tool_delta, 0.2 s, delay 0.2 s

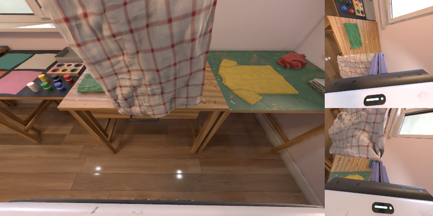R 98 -93 314, -29 58 76, -17 -82 55, 2. L -263 -92 318, 1 58 82, 1 -82 58, 2. Base. Camera 1304, 0 77 63, 100 0 0

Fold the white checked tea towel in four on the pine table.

R500500500500500500498 L500500500500500500503
